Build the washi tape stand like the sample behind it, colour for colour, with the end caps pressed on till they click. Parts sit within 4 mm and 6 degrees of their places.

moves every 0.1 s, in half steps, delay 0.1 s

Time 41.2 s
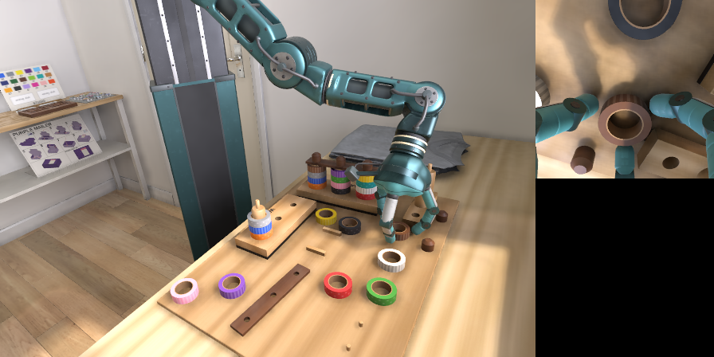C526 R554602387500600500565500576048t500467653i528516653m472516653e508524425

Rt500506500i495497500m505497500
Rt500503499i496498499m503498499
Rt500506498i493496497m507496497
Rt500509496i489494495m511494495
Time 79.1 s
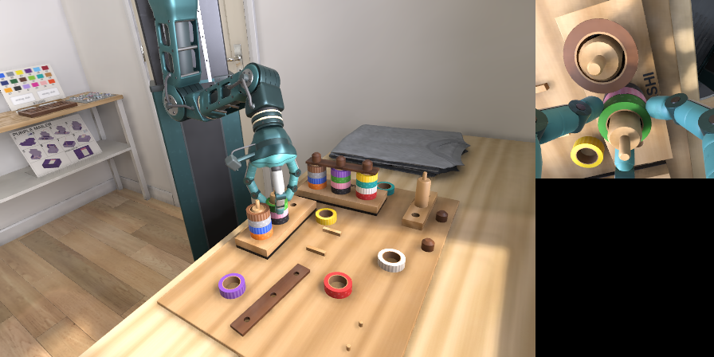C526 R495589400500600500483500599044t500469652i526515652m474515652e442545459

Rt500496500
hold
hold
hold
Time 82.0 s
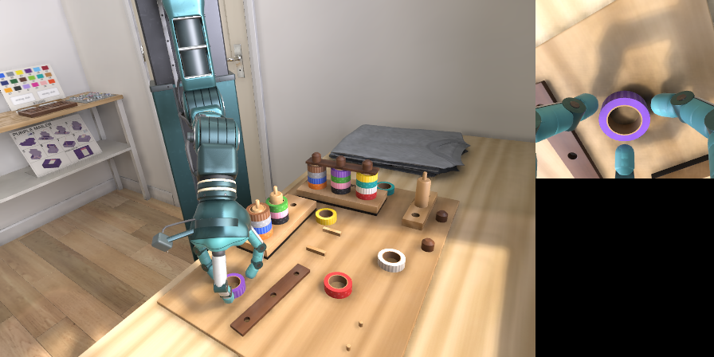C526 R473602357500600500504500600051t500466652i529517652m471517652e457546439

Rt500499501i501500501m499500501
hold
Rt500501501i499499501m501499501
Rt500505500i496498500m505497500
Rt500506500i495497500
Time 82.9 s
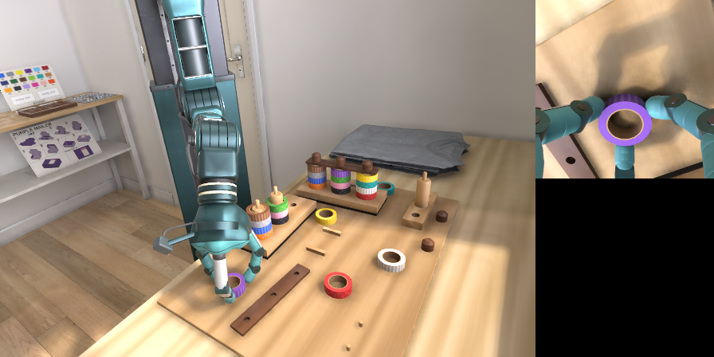C526 R473602357500600500504500600041t500471652i525515652m475514652e457546439

Rt500509497i489494496m511494496
Rt500508497
hold
hold
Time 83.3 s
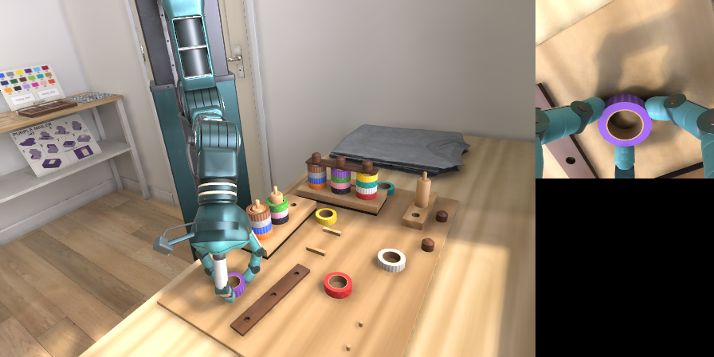C526 R473602357500600500504500600039t500472652i525514652m476514652e457546439

R503480508
R508458519499498498500
R517444536499496498500
R526440553500494500500
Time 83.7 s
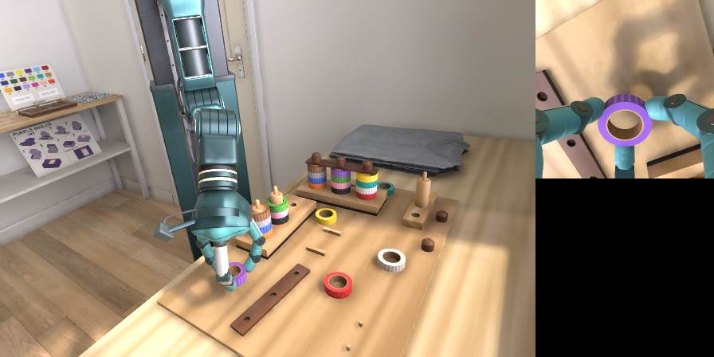C526 R475594361500600500502500600039t500472652i525514652m476514652e456547442

R529436560501494502500
R530434562501494502500
R530434562502494499500
R533438562502494499500
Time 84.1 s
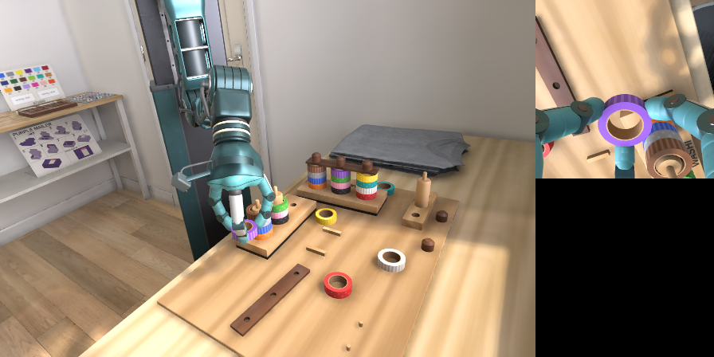C526 R482580375500600499497501600039t500472652i525514652m476514652e454547448

R534456569503492501500
R536474575503492501500
R538488578502492499500
R539498575502492499500
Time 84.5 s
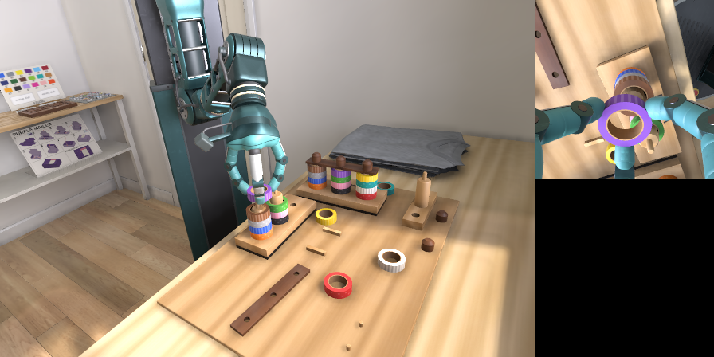C526 R490573391500600499492501600039t500472652i525514652m476514652e450547453

R530508562502494499500
R519512543500496500500
R512508521
hold
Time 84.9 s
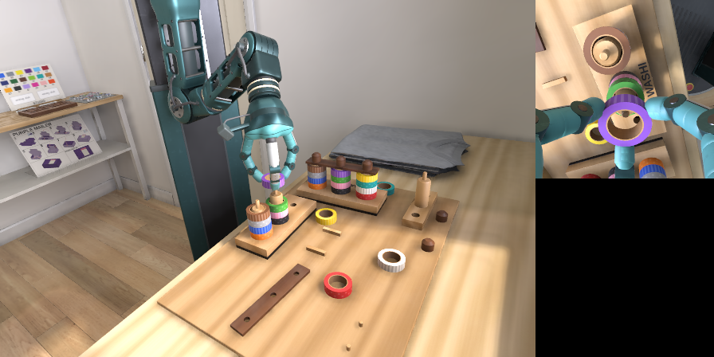C526 R494575401500600499488501599039t500472652i525514652m476514652e445546455

R500500500503500501500
hold
hold
R502516499
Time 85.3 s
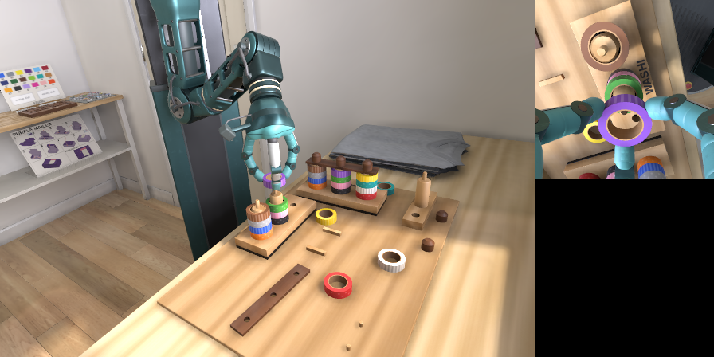C526 R494575401500600500488500599039t500472652i525514652m476514652e446546455

R502532499
R500536500
R500532500
R500526500
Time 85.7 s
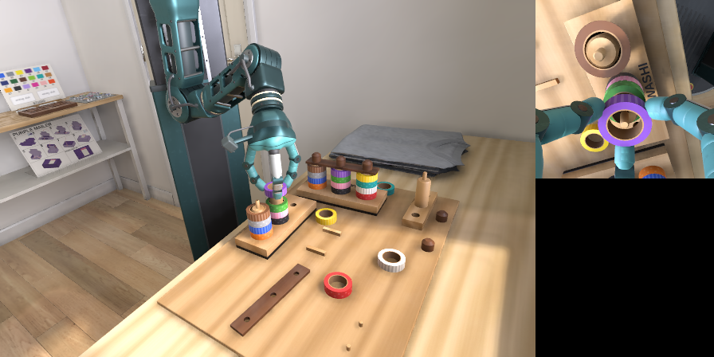C526 R495582400500600500488500599039t500472652i525514652m476514652e444546457

R500522500t500506498i493495497m508495496
R500514500t500502499i497498499m503498499
Rt500499500i501500500m499500500
Rt500499500i501501500m499501500
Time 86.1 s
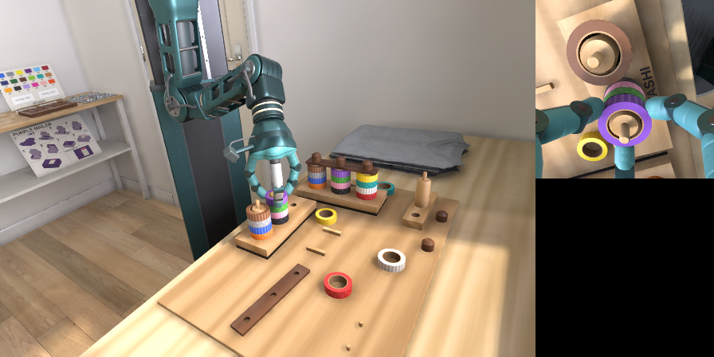C526 R495585400500600500488500599042t500470652i526515652m475515652e443546457

Rt500498500i502501500m498501500
Rt500498500i502501500m498501500
Rt500496500i504502500m496503500
hold
Rt500497500
hold
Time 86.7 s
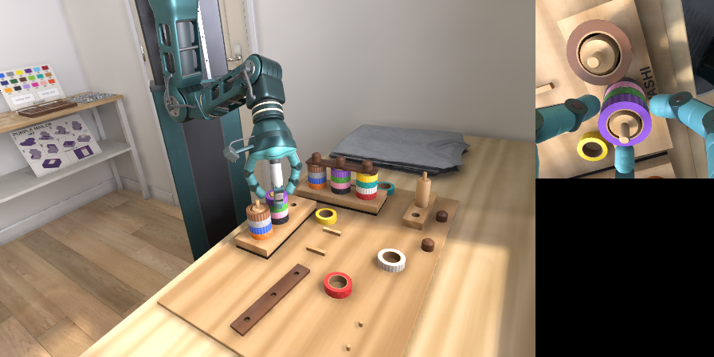C526 R495585400500600500488500599052t500466652i530517652m470517652e443546457

hold
hold
R502476499t500504500i496498500m504498500
R507454500
R530450501t500504500m504498500
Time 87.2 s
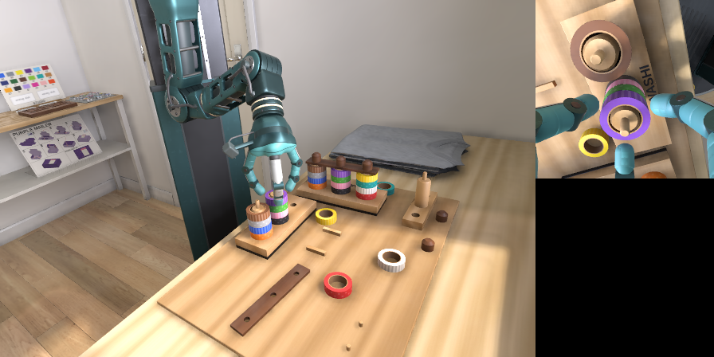C526 R495580400500600500488500599047t500468652i528516652m472516652e445546456

R555460504t500500501i499500500m501500500
R580478504t500503499i495497499m505497498
R595494505t500502500i499499500m502499500
R601502507t500503499i498499499m502499499
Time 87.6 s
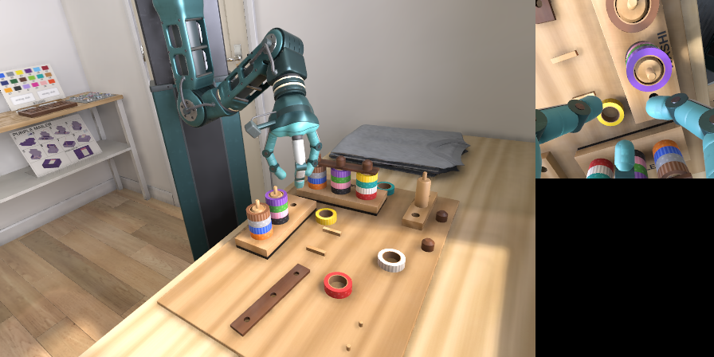C526 R511575401500600500488500599040t500471652i525514652m476514651e457547447

R601502507t500505499i495497499m505497499
R599502508t500501500i499500500m501500500
R599504508t500503499i496498499m504498499
R601504507t500498501i502501501m497502501
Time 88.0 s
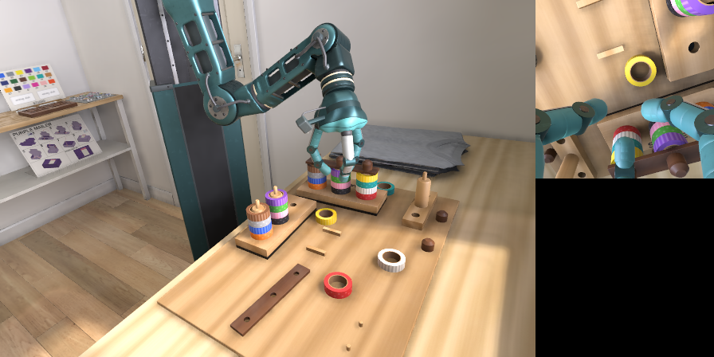C526 R533575403499600500489500599034t500474651i522513651m478512651e475544441

R601502507
R599502508
R598502506
R598502506
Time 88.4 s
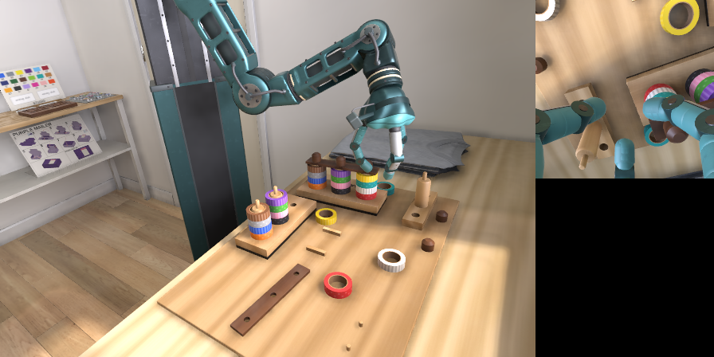C526 R555576404499600500489500599039t500472652i524514652m476514652e493537438

R594504507
R574504506
R551504504
R526502502
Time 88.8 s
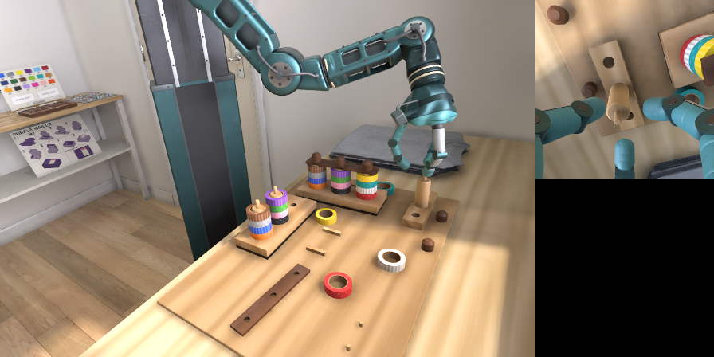C526 R572577405499600500489500599039t500472652i524514652m476514652e506528437

hold
hold
hold
R499530498
